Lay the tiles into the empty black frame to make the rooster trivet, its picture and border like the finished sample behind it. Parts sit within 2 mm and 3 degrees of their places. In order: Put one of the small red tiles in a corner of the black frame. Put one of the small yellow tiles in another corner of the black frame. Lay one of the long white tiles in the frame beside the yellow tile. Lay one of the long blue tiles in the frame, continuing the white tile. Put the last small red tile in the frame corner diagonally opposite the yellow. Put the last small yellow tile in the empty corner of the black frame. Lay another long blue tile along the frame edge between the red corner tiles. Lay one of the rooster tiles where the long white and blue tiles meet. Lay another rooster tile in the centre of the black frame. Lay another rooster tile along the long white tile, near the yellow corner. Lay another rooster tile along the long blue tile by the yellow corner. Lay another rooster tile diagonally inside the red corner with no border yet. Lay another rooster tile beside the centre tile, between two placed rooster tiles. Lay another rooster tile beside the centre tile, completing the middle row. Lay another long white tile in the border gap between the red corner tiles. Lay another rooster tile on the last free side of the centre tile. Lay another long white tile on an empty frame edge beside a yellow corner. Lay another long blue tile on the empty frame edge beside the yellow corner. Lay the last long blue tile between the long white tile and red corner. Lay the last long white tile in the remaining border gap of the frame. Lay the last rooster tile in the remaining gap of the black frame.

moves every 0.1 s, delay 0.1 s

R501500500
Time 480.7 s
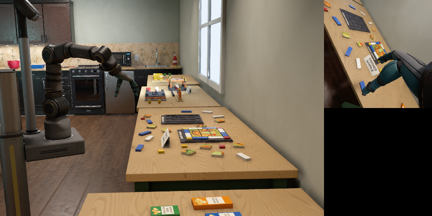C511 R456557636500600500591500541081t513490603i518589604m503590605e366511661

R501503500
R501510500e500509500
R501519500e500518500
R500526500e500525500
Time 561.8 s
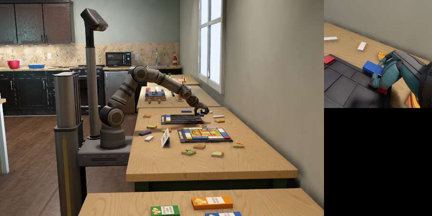C511 R558608749501587550600500499012t514522590i514557591m505537556e466538691

R492511510
R496511504
R498509501
R500505500
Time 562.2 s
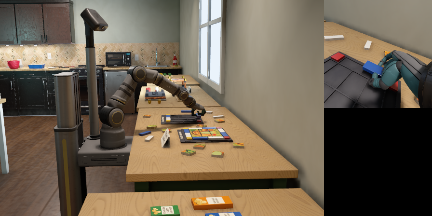C511 R554611754500587550600500499012t514522590i514557591m505537556e465539694

R500503499
hold
R500500499
hold
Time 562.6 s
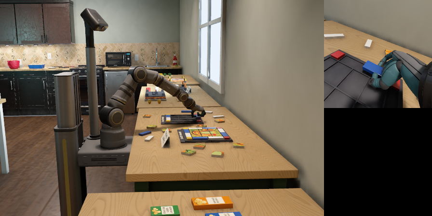C511 R554613754500587550600500499012t514522590i514557591m505537556e466539694

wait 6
R500499498
hold
hold
hold
R500502499
R500505498
R500507498
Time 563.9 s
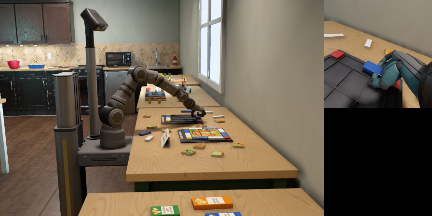C511 R554613754500587550600500500012t514522590i514557591m505537556e466539694

R500507498
R500506498
R500505499
hold
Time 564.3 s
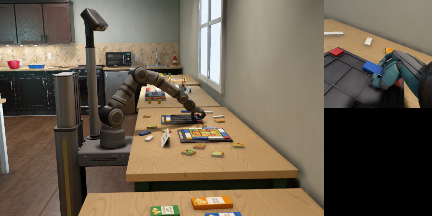C511 R554615753500587550600500499012t514522590i514557591m505537556e467540693

hold
hold
Rt499503499i501496499
hold
hold
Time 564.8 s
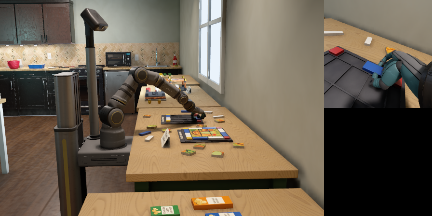C511 R554616753501587550600500499012t514522590i514557591m505537556e467540694

R500498499501501500500m500501499
R500497500
R500497500501501500500
R500499500i500497499
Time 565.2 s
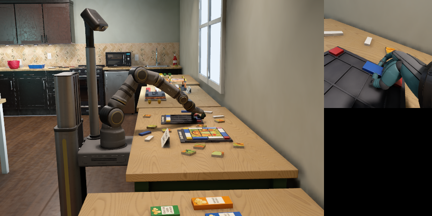C511 R554616753501587550600500499012t513522590i515557592m505537555e467540694

R500501499t500502499m500500501
R501502499
hold
hold
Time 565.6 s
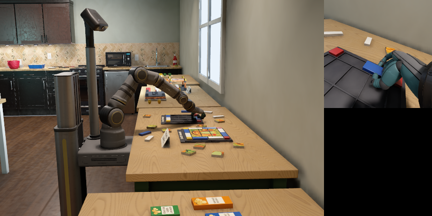C511 R554616754501586550600500498012t513522590i514557592m505537556e467540694

hold
R500500499i500498500
Rt500501500i500499500
R500499499t500499500i500501500
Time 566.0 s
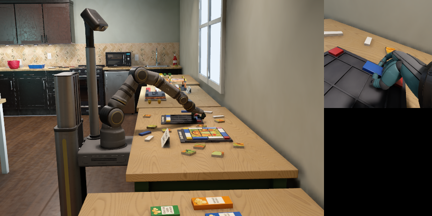C511 R554616754501586551600500498012t513522590i514557592m505537556e467540694

R500496499t500498500
R500491499t500498500i500502500
R499485500t500497500i500502500
R494480502500497500500t499494500i499506499m500500501
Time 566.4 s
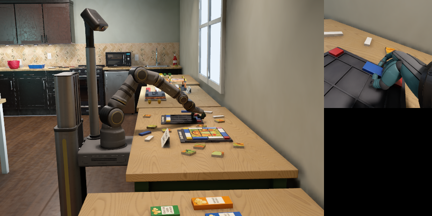C511 R554615754501586550600500498015t513520590i514558592m505537556e467540694

R486479506499493500500t498490501i499510500m500499503
R473483511499486500500t500490502i499510501m500499504
R461489516498480500500m500499504
R450494521497474500500m500500503
